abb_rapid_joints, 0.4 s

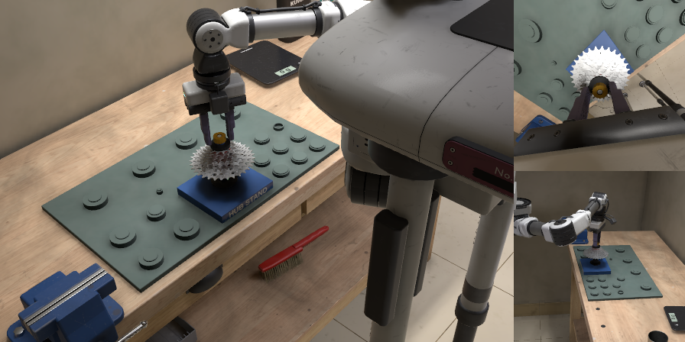R joints 64 100 -76 124 107 -96 91, 624 1 159, 0 1 -100, -47 -88 -1, 35. Torso joints 662. Base. Camera -149 628 840, 57 -54 -62, -71 -70 -6
MoveAbsJ [63.6,100.3,-75.6,123.8,106.7,-95.6,90.6], vmax, fine, tool0;
g_MoveTo 35.4;
Set_torso [661.7];
Set_base [0.0,0.0,0.0];

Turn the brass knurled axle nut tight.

MoveAbsJ [63.0,97.8,-74.2,123.9,105.3,-98.0,40.1], vmax, fine, tool0;
